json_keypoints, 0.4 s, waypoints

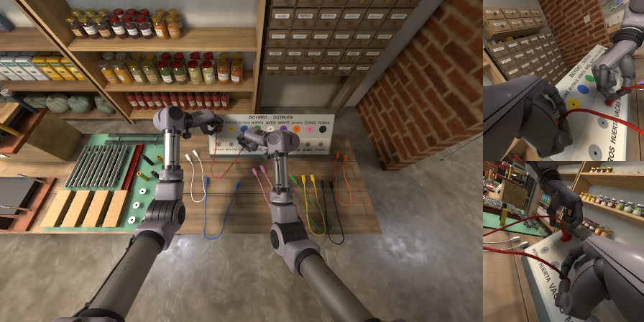R 620 -9 905, 5 40 -91, 66 68 33, 0, tips 16 37 106, 21 53 108, 5 44 64, -12 42 56, -28 39 52. L 675 106 955, 4 -40 -91, -65 69 -33, 0, tips 17 -37 107, 22 -55 109, 5 -43 64, -12 -41 57, -28 -39 52. Base. Head 0 63. Camera 222 0 1537, 45 0 -89, 0 -100 0
{"right": {"points": [614.0, -57.8, 1014.8, 613.3, -16.3, 901.7, 626.4, -2.7, 908.4], "thumb": [16.1, 36.9, 105.7], "index": [21.4, 52.7, 108.3], "middle": [5.0, 43.9, 63.7], "ring": [-11.7, 42.0, 56.5], "little": [-27.6, 39.3, 51.5]}, "left": {"points": [669.3, 154.8, 1064.6, 668.1, 113.1, 951.7, 681.0, 99.4, 958.3], "thumb": [16.7, -37.3, 107.0], "index": [21.6, -55.0, 109.4], "middle": [5.0, -43.5, 64.4], "ring": [-11.6, -41.3, 57.1], "little": [-27.5, -39.2, 52.2]}, "base": [0.0, 0.0, 0.000], "head": [-0.001, 1.099]}

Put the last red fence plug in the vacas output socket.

{"right": {"points": [616.8, -58.0, 1016.0, 616.2, -16.3, 903.1, 629.3, -2.7, 909.8], "thumb": [15.9, 41.8, 106.6], "index": [20.4, 47.6, 106.9], "middle": [5.0, 44.3, 63.0], "ring": [-11.6, 42.4, 56.1], "little": [-27.4, 39.6, 51.1]}, "left": {"points": [671.1, 155.6, 1063.5, 669.7, 114.1, 950.5, 682.6, 100.4, 957.1], "thumb": [16.8, -42.0, 105.7], "index": [21.5, -48.4, 106.5], "middle": [5.0, -44.0, 63.3], "ring": [-11.6, -43.6, 55.3], "little": [-27.4, -39.8, 51.1]}, "base": [-0.4, 0.0, 0.000]}
